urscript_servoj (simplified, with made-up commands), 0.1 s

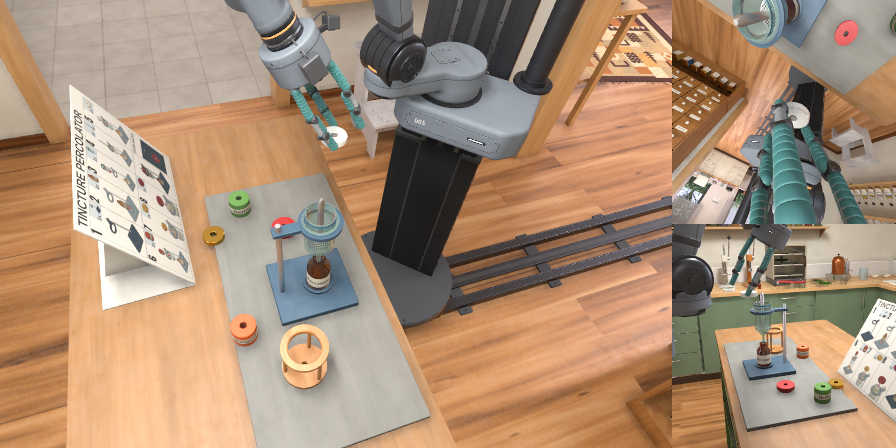R joints 44 -16 9 106 -19 109 -93, 377 -122 1182, -23 43 -88, 40 -78 -48, 57. Torso joints 852. Camera 978 138 1723, -57 -24 -78, -45 89 6
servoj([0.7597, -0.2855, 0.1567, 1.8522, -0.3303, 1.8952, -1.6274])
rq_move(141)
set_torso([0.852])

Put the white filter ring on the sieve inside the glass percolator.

servoj([0.6968, -0.2935, 0.2511, 1.6649, -0.3533, 2.0082, -1.5978])
rq_move(146)
